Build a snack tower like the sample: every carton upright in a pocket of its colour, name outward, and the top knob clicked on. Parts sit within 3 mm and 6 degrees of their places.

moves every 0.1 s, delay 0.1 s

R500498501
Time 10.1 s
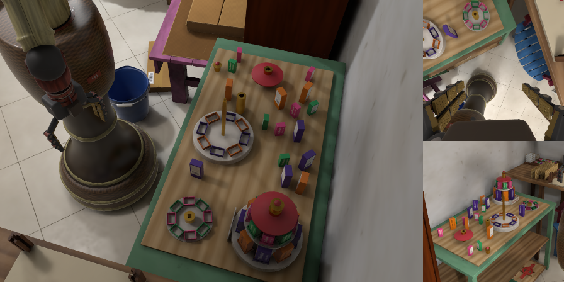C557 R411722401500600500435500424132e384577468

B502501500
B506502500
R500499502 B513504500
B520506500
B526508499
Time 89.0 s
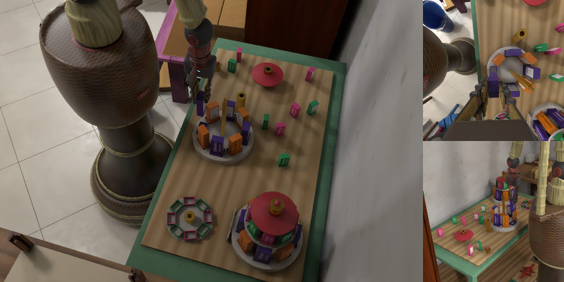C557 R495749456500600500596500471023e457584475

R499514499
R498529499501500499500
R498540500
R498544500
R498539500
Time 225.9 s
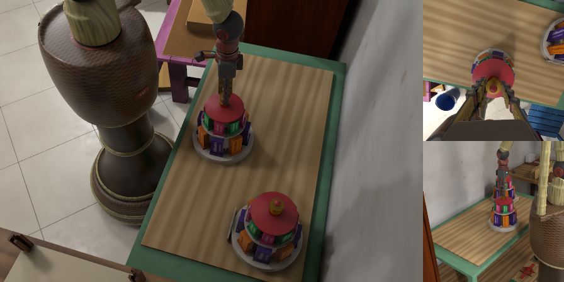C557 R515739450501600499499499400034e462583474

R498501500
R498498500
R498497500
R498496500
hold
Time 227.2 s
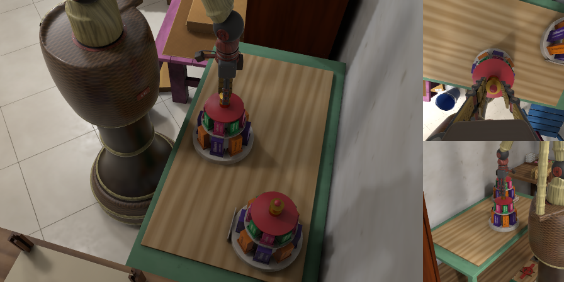C557 R515739450500600499499499400034e461582475

hold
hold
hold
hold
hold
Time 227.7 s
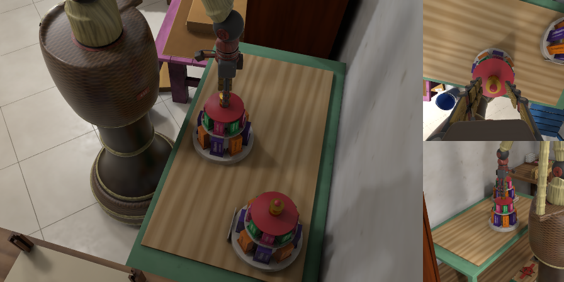C557 R514738450500600499499499400058e461582475

R498497500
R498493500
R499484500
R498475500
R496468501
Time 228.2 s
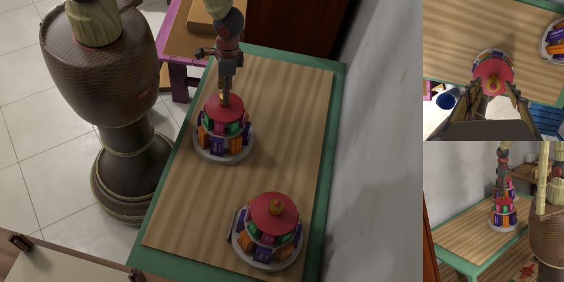C557 R515735450501600499499499400058e459581475

R491466504
R483463507
R475463511
R471464513
R473467513
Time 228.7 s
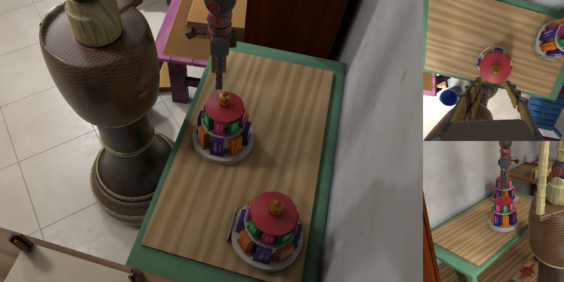C557 R507718453501600499499499400058e445571482

R481477509
R489488504
R496496501
hold
hold
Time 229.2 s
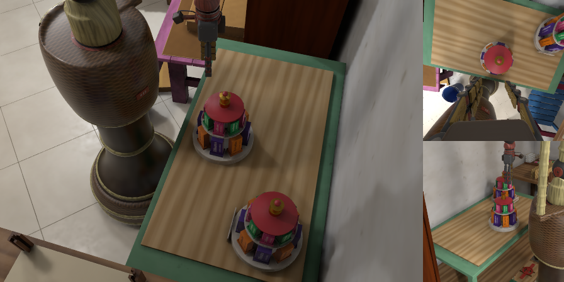C557 R501710456500600499499499400058e434566487

hold
hold
hold
hold
hold
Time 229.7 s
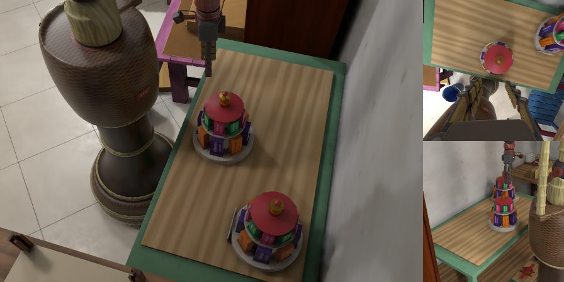C557 R501710456500600499499499400058e433566487

hold
hold
hold
hold
hold
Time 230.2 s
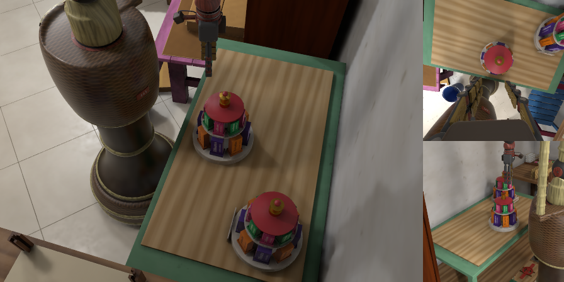C557 R501710456500600499499500400058e434566487

hold
hold
hold
hold
hold
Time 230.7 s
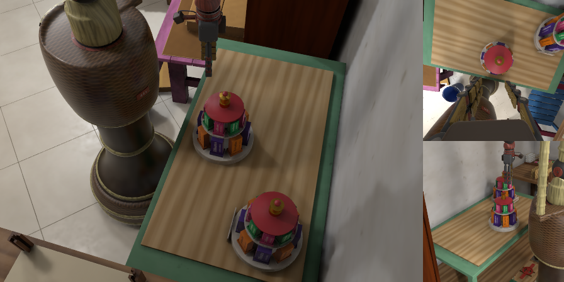C557 R501710456500600499499499400058e434566487

done
